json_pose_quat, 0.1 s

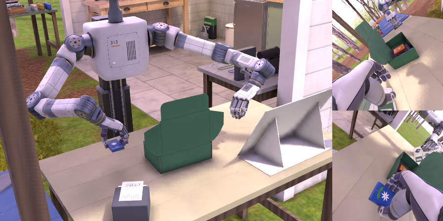R 506 -211 102, -1 0 -100, -7 100 0, 50, tips 15 13 124, 21 78 125, 4 78 125, -13 77 122, -28 84 109. L 636 321 154, 2 -14 -99, -16 98 -14, 36, tips 15 -22 124, 21 -72 125, 4 -73 125, -13 -73 122, -27 -75 109. Base. Camera 1935 -630 880, -83 39 -40, 44 90 -5
{"right": {"position": [0.506, -0.211, 0.102], "rotation": [0.004, 0.037, -0.999, 0.000], "gripper": 0.050, "thumb": [0.015, 0.013, 0.124], "index": [0.021, 0.078, 0.125], "middle": [0.004, 0.078, 0.125], "ring": [-0.013, 0.077, 0.122], "little": [-0.028, 0.084, 0.109]}, "left": {"position": [0.636, 0.321, 0.154], "rotation": [0.006, -0.082, 0.994, -0.070], "gripper": 0.036, "thumb": [0.015, -0.022, 0.124], "index": [0.021, -0.072, 0.125], "middle": [0.004, -0.073, 0.125], "ring": [-0.013, -0.073, 0.122], "little": [-0.027, -0.075, 0.109]}, "base": [0.000, 0.000, 0.000]}

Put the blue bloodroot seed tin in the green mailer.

{"right": {"position": [0.540, -0.169, 0.110], "rotation": [-0.002, 0.028, -1.000, 0.000], "gripper": 0.035, "thumb": [0.015, 0.034, 0.121], "index": [0.021, 0.066, 0.123], "middle": [0.004, 0.071, 0.124], "ring": [-0.013, 0.074, 0.122]}, "left": {"position": [0.635, 0.322, 0.154], "rotation": [0.007, -0.082, 0.994, -0.070], "gripper": 0.035, "thumb": [0.014, -0.021, 0.124], "index": [0.021, -0.071, 0.126]}}
